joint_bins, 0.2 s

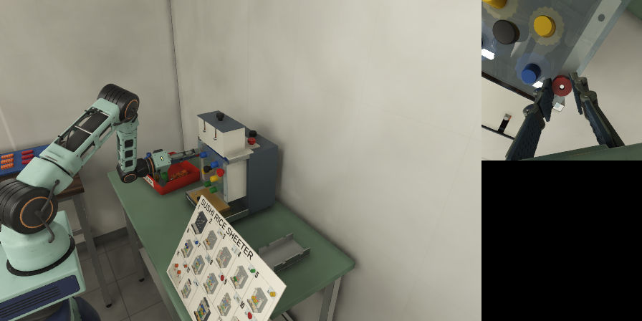R joints -30 61 22 107 -142 92 111, 606 333 239, 100 0 0, 0 70 -71, 29. Torso joints 433. Base. Camera 137 -758 841, 47 74 -48, 84 -54 0

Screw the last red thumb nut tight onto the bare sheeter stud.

133 130 133 128 124 131 153 71 128 128 128 128
